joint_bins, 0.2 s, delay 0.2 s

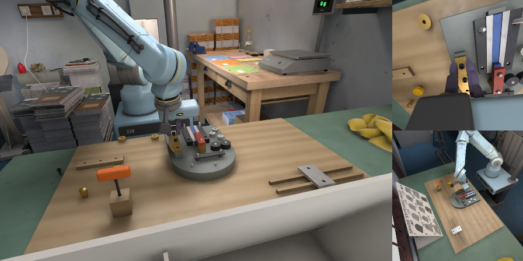R joints 29 45 58 115 -56 68 -149, 461 92 75, -23 2 -97, 0 100 2, 15. Torso joints 507. Camera 1021 46 349, -88 19 -44, 23 97 -4

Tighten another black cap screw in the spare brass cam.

128 120 126 138 119 109 145 52 128
